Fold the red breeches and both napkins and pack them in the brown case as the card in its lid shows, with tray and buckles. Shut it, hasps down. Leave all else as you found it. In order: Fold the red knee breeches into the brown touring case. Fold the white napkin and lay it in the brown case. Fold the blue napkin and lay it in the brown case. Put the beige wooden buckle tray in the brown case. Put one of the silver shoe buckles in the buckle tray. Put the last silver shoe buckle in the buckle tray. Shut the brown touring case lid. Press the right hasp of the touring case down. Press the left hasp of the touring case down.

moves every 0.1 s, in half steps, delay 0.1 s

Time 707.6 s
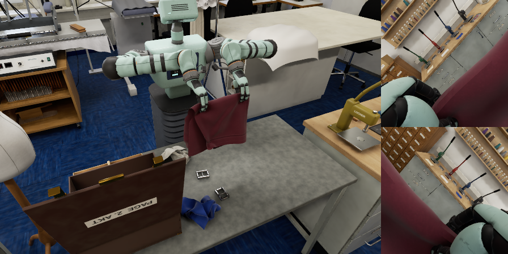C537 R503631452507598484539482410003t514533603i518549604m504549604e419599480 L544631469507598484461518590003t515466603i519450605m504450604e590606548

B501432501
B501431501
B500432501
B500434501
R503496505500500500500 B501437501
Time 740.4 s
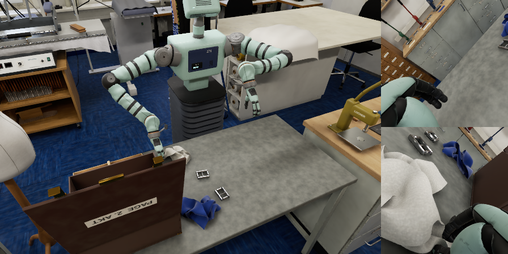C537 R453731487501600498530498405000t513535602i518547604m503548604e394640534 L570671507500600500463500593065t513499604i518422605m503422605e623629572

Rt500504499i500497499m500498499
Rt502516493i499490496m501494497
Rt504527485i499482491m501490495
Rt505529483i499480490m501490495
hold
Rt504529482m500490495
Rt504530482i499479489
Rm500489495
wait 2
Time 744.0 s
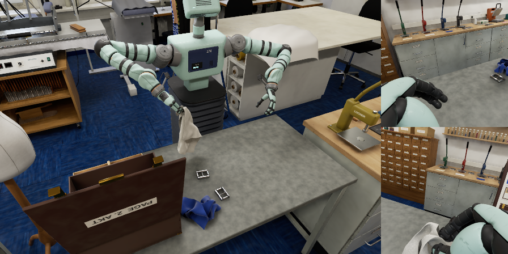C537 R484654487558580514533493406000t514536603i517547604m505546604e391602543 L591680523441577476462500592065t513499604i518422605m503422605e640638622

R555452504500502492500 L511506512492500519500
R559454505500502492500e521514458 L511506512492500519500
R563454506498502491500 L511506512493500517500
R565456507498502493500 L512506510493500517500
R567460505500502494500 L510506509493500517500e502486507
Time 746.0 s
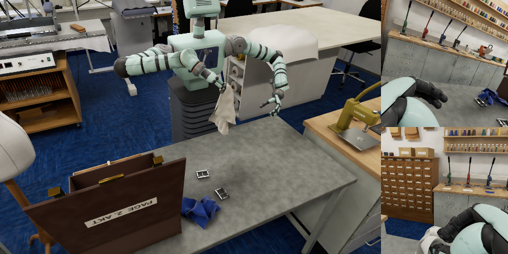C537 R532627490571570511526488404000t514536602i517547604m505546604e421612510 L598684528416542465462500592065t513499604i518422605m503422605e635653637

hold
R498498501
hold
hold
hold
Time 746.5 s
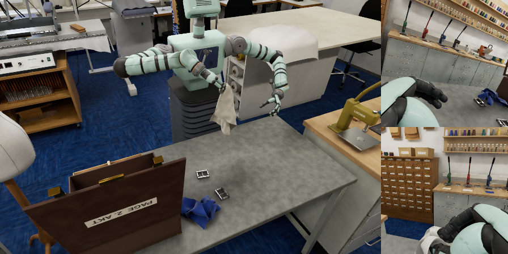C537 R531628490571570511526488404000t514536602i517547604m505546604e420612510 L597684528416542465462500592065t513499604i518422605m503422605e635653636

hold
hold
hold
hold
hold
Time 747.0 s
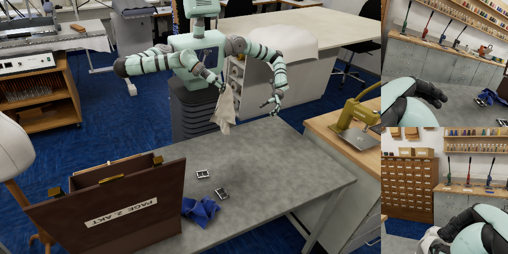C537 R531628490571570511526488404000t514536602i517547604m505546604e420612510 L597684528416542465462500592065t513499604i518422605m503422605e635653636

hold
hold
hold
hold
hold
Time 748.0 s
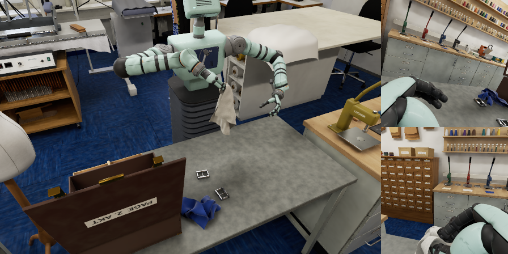C537 R531628490571570511526488404000t514536602i517547604m505546604e420612510 L597684528416542465462500592065t513499604i518422605m503422605e635653636

hold
R500498500500504500500 L495498503499496502500t500495500i500504500m500505500
R501498498502510501500 L489498501498492501500
R501500496503518503500 L485498502498488501500i500504500
R504502495505524506500 L479498502497486503500t500491500i500505500m500503500
R506500493505528506500 L474498503494484505500t500499500i500501500m500501500
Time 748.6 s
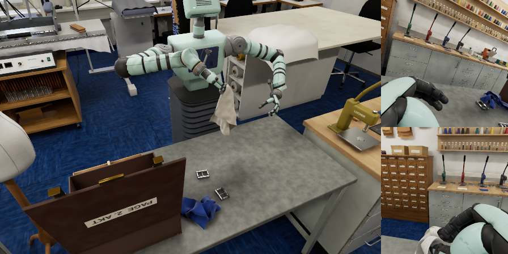C537 R531628489570571506519490402000t513536602i517547604m505546604e422611509 L595684528418541460457501590056t513495605i518426605m503426605e636650636

R507502490507532506500 L474498503492480506500t500501500
R507502490506534508500 L474498503492478506500m500499500
R507502492506534508500 L474502503494478505500
R507502492507534506500 L472502504494478505500
R507500492506534508500 L472500504494478505500
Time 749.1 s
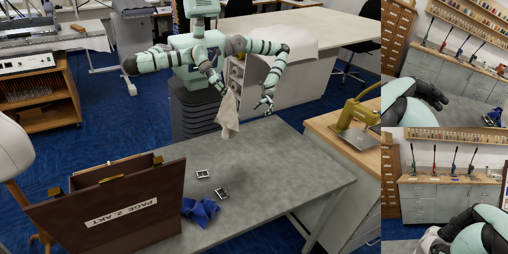C537 R534629486565575490489496401000t513536602i518547604m505546604e434606505 L589685528425534443440503580054t513494605i518427605m503427605e640640628

R509500492506532508500e551464496 L470500502494478507500
R508500494505524506500e541440510 L470500502494478507500
R502498494503514505500e523412528 L472500502494478505500
R495494496e507434525 L472500502494480505500
R494494500 L480498503495488503500
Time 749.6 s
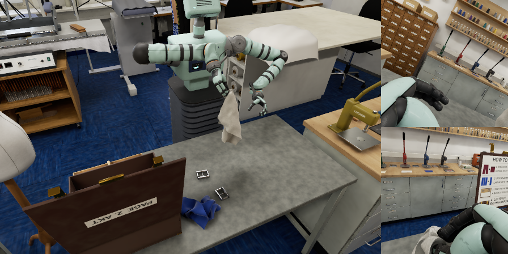C537 R536631482557579479465500406000t513536602i518547604m505546604e445591507 L582686527438527426424504565055t513494605i518427605m503427605e637650625

hold
L498498501500498500500
hold
hold
L498496501
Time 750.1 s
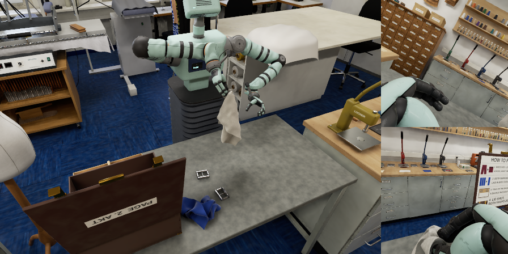C537 R535630482557580479465500406000t513536602i518547604m505546604e445589508 L580686528442525422420504560055t513494605i518427605m503427605e635654624

L498496501
R497496503
L496496499
hold
hold
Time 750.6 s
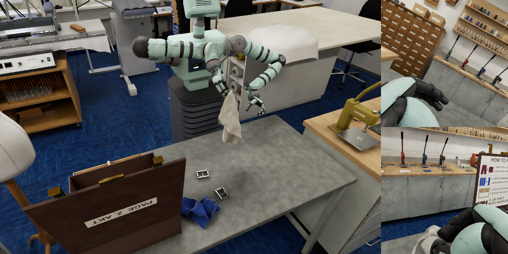C537 R535630482557580479465500406000t513536602i518547604m505546604e445589508 L580686527442525422421504561055t513494605i518427605m503427605e635655624

hold
hold
hold
hold
hold
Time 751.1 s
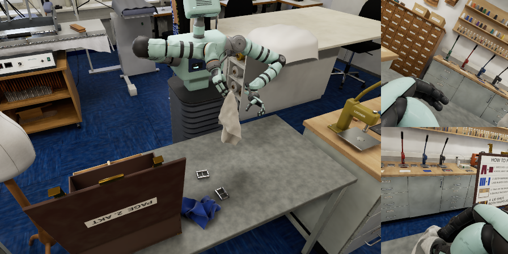C537 R535630482557580479465500406000t513536602i518547604m505546604e445589508 L580686527442525422421504561055t513494605i518427605m503427605e635655624

hold
hold
hold
hold
hold
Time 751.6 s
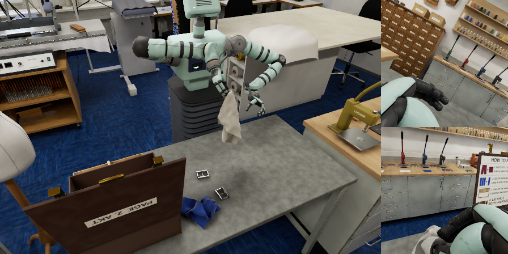C537 R535630482557580479465500406000t513536602i518547604m505546604e445589508 L580686527442525422421504561055t513494605i518427605m503427605e635655624

hold
hold
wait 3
Re501490504
Re504470514
Re506456523
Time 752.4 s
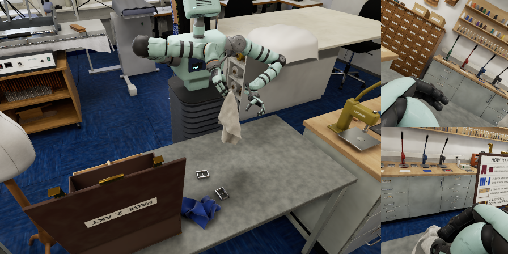C537 R535630482557580479465500406000t513536602i518547604m505546604e445588509 L580686527442525422421504561055t513494605i518427605m503427605e635655624

Re507454525
R499496504e510462522
R521516514507498504500e554422549 L491496495498496499500
R521516500507504504500e607366611 L481498488498490501500
R505484468499520504500e602388613 L473500479497482503500
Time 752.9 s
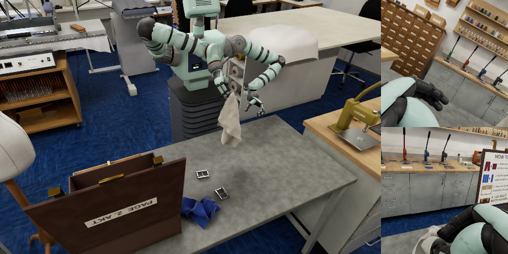C537 R538634484556581482466503406000t513536602i518547604m505546604e452572517 L578686526444524421419504559055t513494605i518427605m503427605e635656623

R509472457499526504500e575460556 L461500470495474503500
R520492460502526507500t505529482 L449502462493470502500
R524504459506526508500 L446502457493468502500
R528504462506524508500 L448502458494468505500
R529502467504524507500m499488494 L449502460494470505500
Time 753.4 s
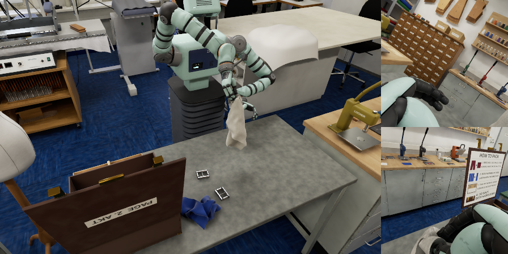C537 R543631472546584472445502416000t513537602i518547604m505546604e474561531 L568687516466518408407504536055t513494605i518427605m503427605e620677611

R530502469504524507500 L451500463493470504500
R532502470504524507500 L450500464493468504500
R530502467504524507500t505529482i498477488m502493496 L449500462493468504500
R529502465505524506500 L447500459493470502500
R526502468503520505500 L454500466495474503500
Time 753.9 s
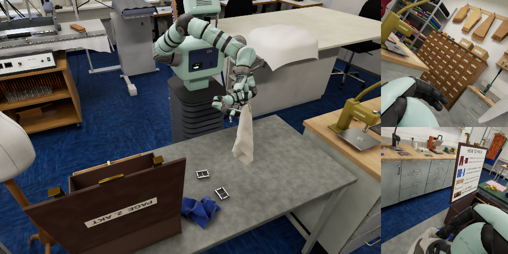C537 R552633462532589468427501432000t513538602i518547605m502541602e491572529 L555687504494511401400502506055t513494605i518427605m503427605e590693598

R519500477501514504500i497476487m502493496 L466500475497480503500
R512498489501508502500 L479498487498488501500
Rm501492496
hold
hold
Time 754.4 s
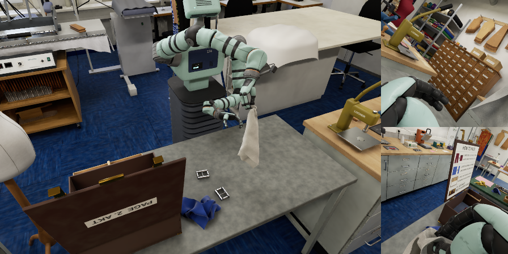C537 R556634457526591467421501439000t515539602i519548605m506542603e501583527 L549688499507508401400500493055t513494605i518427605m503427605e573694591

R498498501498500499500
R498498501
L500498500
L502500501
hold
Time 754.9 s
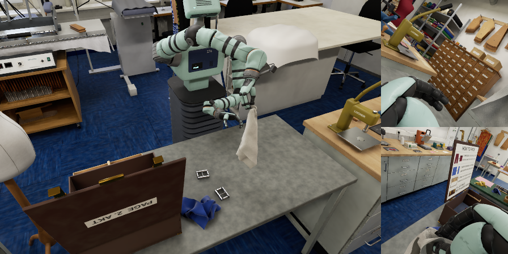C537 R556634457526591467421500439000t515539602i519548605m506542603e501583527 L550688499507508401400500493055t513494605i518427605m503427605e573694591

hold
hold
hold
hold
hold
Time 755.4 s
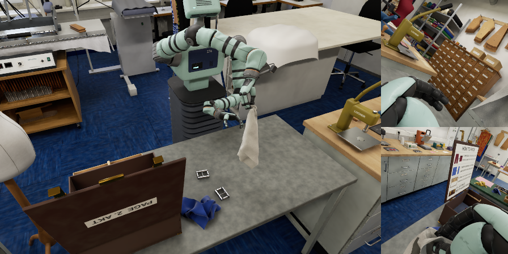C537 R556634457526591466421500439000t515539602i519548605m506542603e501583527 L550688499507508401400500493055t513494605i518427605m503427605e574694591

hold
hold
hold
hold
hold
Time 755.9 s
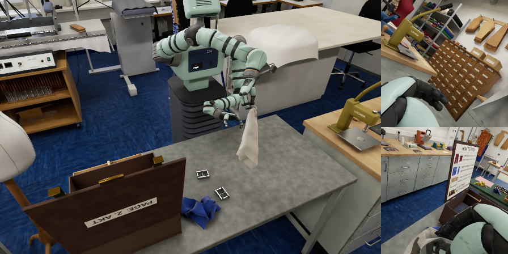C537 R556634457526591466421500439000t515539602i519548605m506542603e501583527 L550688499507508401400500493055t513494605i518427605m503427605e574694591

hold
hold
hold
hold
hold
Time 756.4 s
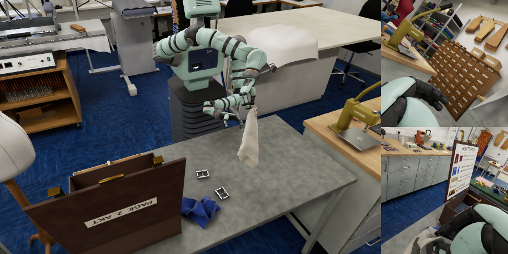C537 R556634457526591466421500439000t515539602i519548605m506542603e501583527 L550688499507508401400500493055t513494605i518427605m503427605e574694591

hold
hold
hold
hold
hold
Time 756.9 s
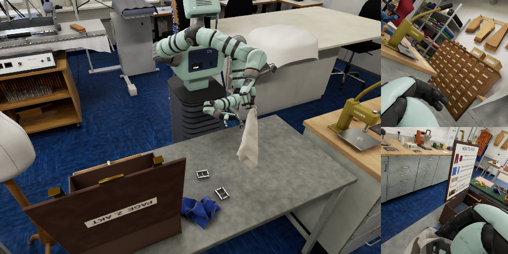C537 R556634457526591466421500439000t515539602i519548605m506542603e501583527 L550688499507508401400500493055t513494605i518427605m503427605e574694591

hold
hold
hold
hold
L512494493500498500500t500496500i500503500m500504500
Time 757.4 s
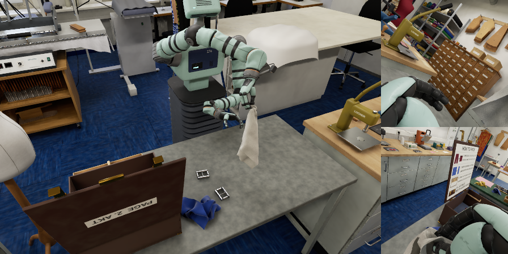C537 R556634457526591466421500439000t515539602i519548605m506542603e501583527 L550688499507508401400500493055t513494605i518427605m503427605e574694591

L526490483500496500500t500495500i500504500m500505500
L537488473498494499500t500496500i500504500e522484475
L546488464496494501500t500491500i500506500m500503500
L546490457496494501500t500499500i500502500m500501500
L542490456498492499500
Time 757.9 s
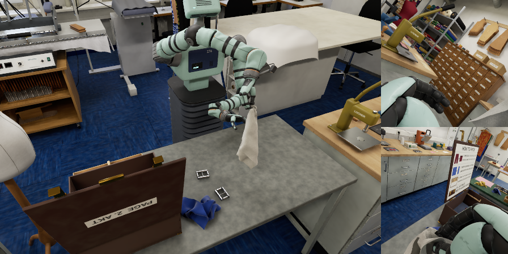C537 R556634457526591466421500439000t515539602i519548605m506542603e501583527 L559686491512506401401500488042t513487605i518433605m503432605e578691586

L536490456498492499500
L533492453498494499500i500499500
L529496450498494499500
L525496449
L516498446e493464454
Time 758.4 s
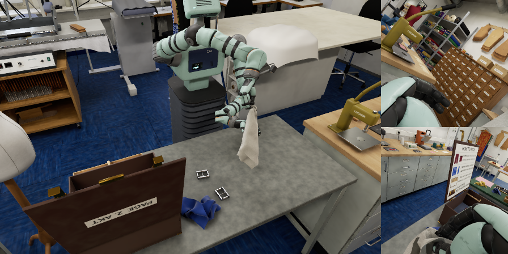C537 R556634457526591466421500439000t515539602i519548605m506542603e501583527 L570685477518504402402500482045t513489605i518432605m503432605e579685577

L510498445
L504498451
L498498466
L496498484
hold
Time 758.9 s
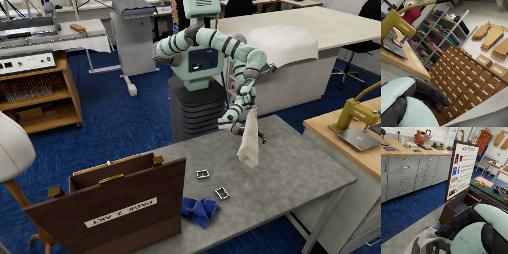C537 R556634457526591467421500439000t515539602i519548605m506542603e501582527 L572685464518504402402500482045t513489605i518432605m503432605e574676566

hold
hold
hold
hold
hold
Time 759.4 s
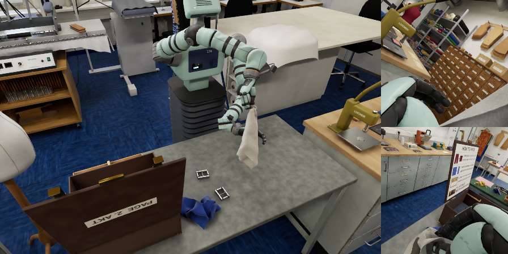C537 R556634457526591467421500439000t515539602i519548605m506542603e501582527 L572686464518504402402500482045t513489605i518432605m503432605e574676566

L499496504
hold
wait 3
Lt500495500i500505500m500505500
hold
Lt500495500i500505500m500505500
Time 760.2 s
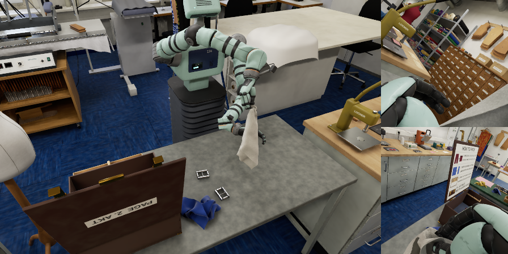C537 R556634457526591467421500439000t515539602i519548605m506542603e501582527 L572686464518504402402500482040t513487605i518434606m503434605e574676566

Lt500495500i500505500m500505500
Lt500496500i500506500m500505500
Lt500496500i500506500m500505500
Lt500495500i500506500m500505500
Li500506500m500505500
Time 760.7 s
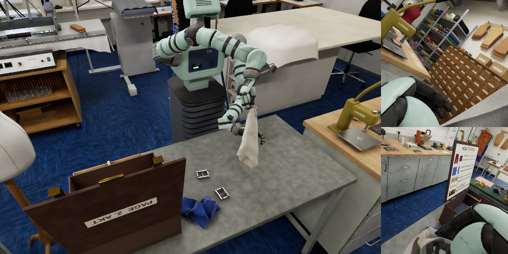C537 R556634457526591466421500439000t515539602i519548605m506542603e501582527 L572686464518504402402500482026t513481605i518443606m503442605e574676566

Lt500495500i500506500m500505500
Lt500495500i500506500m500505500
Lt500495500i500506500m500505500
Lt500495500i500506500m500505500
Lt500495500i500507500m500505500
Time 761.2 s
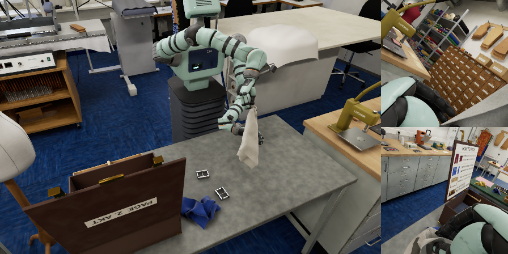C537 R556634457526591466421500439000t515539602i519548605m506542603e501582527 L572686464518504402402500482011t513474605i518452606m503449605e574676566

Lt500495500i500506500m500506500
Lt500494500m500506500
Lt500494500m500505500
Lt500494500i500505499m500506500
Lt500492499m500506499
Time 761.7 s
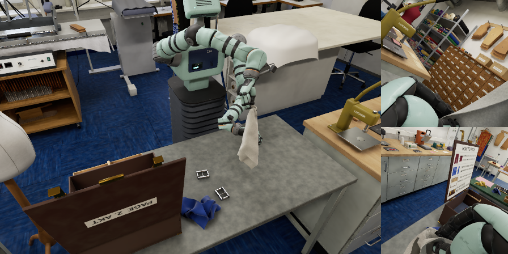C537 R556634457526591466421500439000t515539602i519548605m506542603e501582527 L572686464518504402402500482000t513468605i518456606m503457606e574676566

Li500503499m500502499
Lt501479493i498512495m501508496
Lt503466483i497520489m502512493
Lt505457474i497527484m502515490
hold
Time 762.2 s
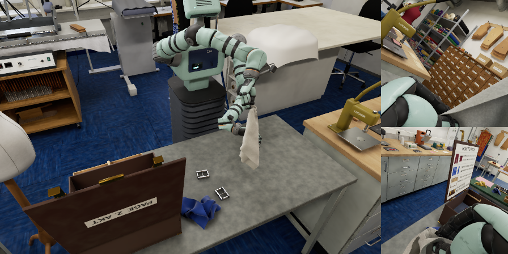C537 R556634457526591466421500439000t515539602i519548605m506542603e501582527 L572686464518504402402500482000t513465605i517458606m503460606e574676566

Lt505462476m502512492
hold
hold
hold
hold
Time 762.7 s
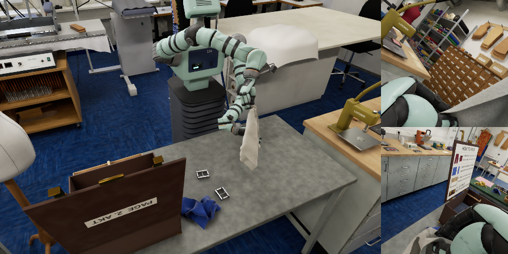C537 R556634457526591466421500439000t515539602i519548605m506542603e501582527 L572686464518504402402500482000t514464605i518458606m503462604e574676566

hold
hold
hold
Li496527484
hold
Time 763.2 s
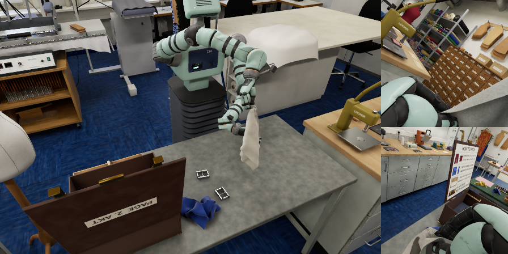C537 R556634457526591467421500439000t515539602i519548605m506542603e501582527 L572686464518504402402500482000t514464605i518458606m503462604e574676566

hold
hold
hold
hold
hold
hold
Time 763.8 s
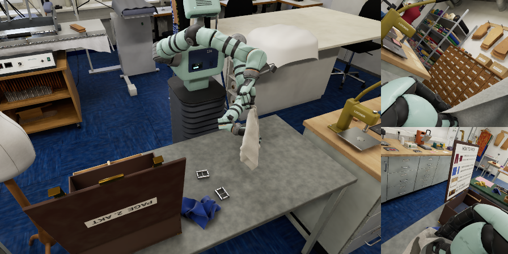C537 R556634457526591467421500439000t515539602i519548605m506542603e501582527 L572686464518504402402500482000t514464605i518458606m503462604e574676566

hold
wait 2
Le508484488
L498496501e521468477
Le526458470
L499496502e524456469
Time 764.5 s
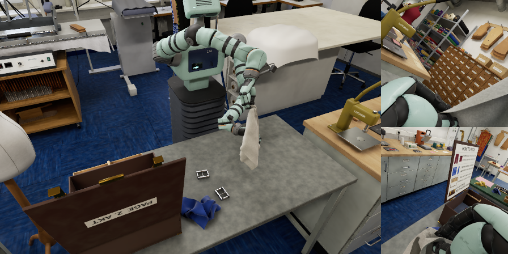C537 R556634457526590466421500439000t515539602i519548605m506542603e501582527 L571686464518504402402500482000t514464605i518458606m503462604e576673564

Le517454472
Le512456474
R497498503500498500500 L503494505502504501500
R494500505502494501500 L504496507502510501500
R494500507501490502500 L507496510502518501500
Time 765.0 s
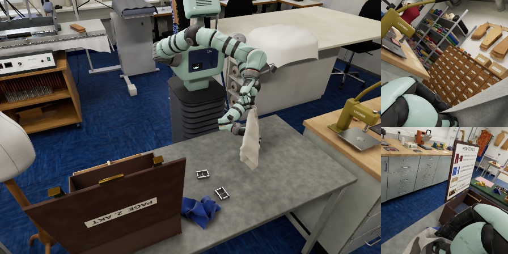C537 R556634457526591467421500439000t515539602i519548605m506542603e501582527 L572685464517504401401500483000t514464605i518458606m503462604e582662557

R492500506501486502500 L509494511502524499500e553496518
R491502508501482502500 L511494514504528499500e562492522
R491506510503482503500 L510494515504532499500e567492528
R491508510503482503500 L511494518503534497500e566490530
R491506510503482503500 L513492519502534499500
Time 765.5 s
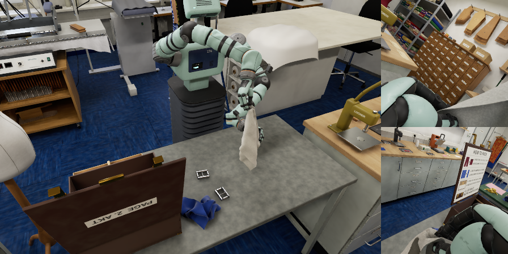C537 R554636459528592472430500428000t514539602i519548605m506542603e495578526 L574685467494507400400500506000t514463605i518457606m504463604e598661563

R488504511503482503500 L514492517504532499500
R488504511503480503500 L514492517504532499500
R488506511501480502500 L513492519504534499500
R488506511501482502500 L513492520504534499500
R490506514503482503500 L515490521503534497500
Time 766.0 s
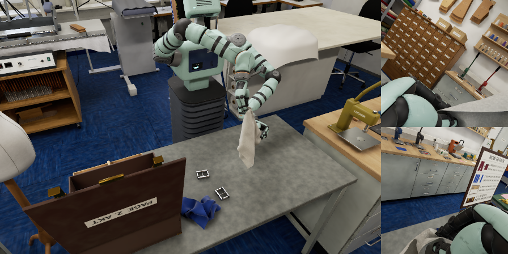C537 R552638461530593480445500417000t514539602i519548605m506542603e488575524 L577684472464511408407500537000t514463605i519457606m504466602e614656573

R490508514503482503500 L515490519503532497500
R490508514503482505500 L517488522506532495500
R489508516502480507500 L516482523507532492500e538456528
R489506517502480507500 L517478526507532490500e536446525
R486508521504480507500 L517476528507532490500e531454528
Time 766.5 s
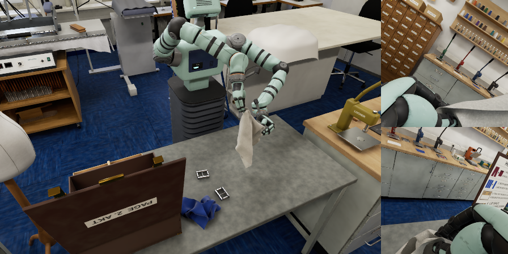C537 R550641465528595487461499408000t514539602i519548605m506542603e482573522 L580682478438518423422501563000t514462604i518456606m504467602e626647582

R486508521504480507500 L518474530507532492500e529468536
R486510521502482507500 L518472530507532492500
R487510521502482507500 L517470528505532491500m501506496
R490508520502480507500 L515468525505534491500
R489510517502480507500 L516470523507532490500
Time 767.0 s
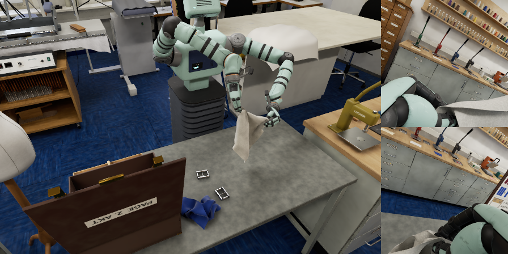C537 R546644471523597494479499402000t515539602i519548605m506542603e477572521 L585676487420528446444502583000t514461604i519456606m504467602e634639592

R491510516502482507500 L517474522508530488500
R492508512502482507500 L515474519506526487500
R493508510502482507500 L511474518506520485500
R495508511498484506500 L506474514509508478500
R495508509496484505500 L504474514508500471500
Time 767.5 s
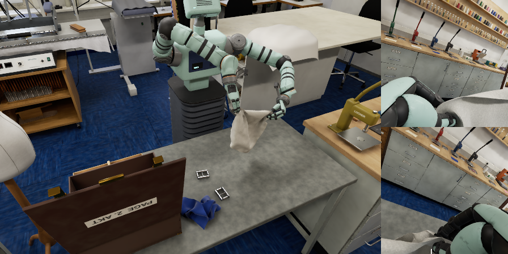C537 R545648475517599499497500400000t515539602i519548605m506542603e473573519 L590670493414541470468501595000t514461604i519456606m504467602e635646600

R497508512496484505500 L506474516509496469500
R499508512496486505500 L506474516510496467500
R499508510496486505500 L506474516510496467500
R499508510496484505500 L504476514509496469500
R501506511494484505500 L503478511510494467500
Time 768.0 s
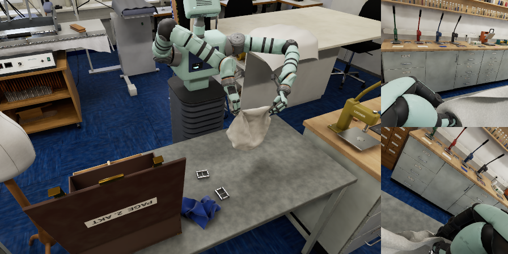C537 R545651477512599498511497401000t515539602i519548605m506542603e472574518 L593665497430566472465502594000t513460604i519456606m504467602e638622600

R501506511494486505500 L501478511510494467500
R501508511496486505500 L501478511509496469500
R502508509496486505500 L501478511509496469500
R503508509496486505500 L500478508510494467500
R503506509496484505500 L498480508509496469500
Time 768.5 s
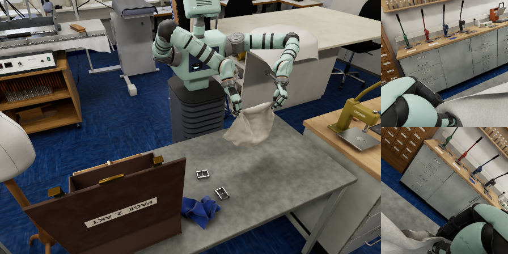C537 R546654479507600495526493404000t514539602i519548605m506542603e472575517 L595660500454585476462506592000t513460604i519456606m504467602e637614599

R502506507497486503500 L498480506508496473500
R503504505497490503500 L497482503507496475500
R503502505497492503500 L497488503506498481500
R501500504498494501500 L497492503503498488500
L498494501502498494500
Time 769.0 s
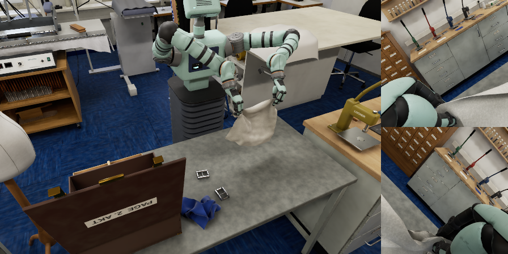C537 R547656481503600492537492407000t514539602i519548605m506542603e473576516 L596657501477595481460509591000t513460604i519456606m504467602e635608595

hold
hold
hold
hold
R498498501
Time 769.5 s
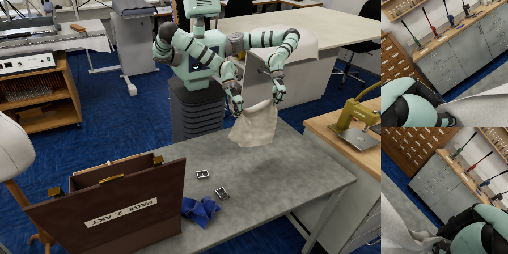C537 R547656481503600492538491408000t514539602i519548605m506542603e473576516 L596656501480596481459509591000t513460604i519456606m504467602e635608594

R498498499 L495498503
hold
L496496501
hold
hold
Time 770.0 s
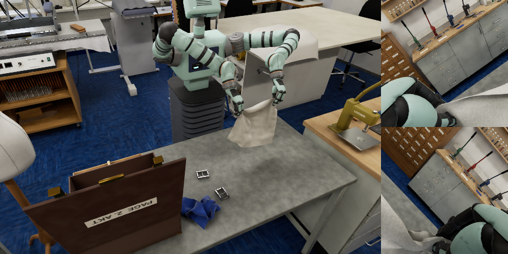C537 R548656481503600492538491408000t514539602i519548605m506542603e473577516 L596656501480596481459509591000t513460604i519456606m504467602e635608594

hold
hold
hold
hold
hold
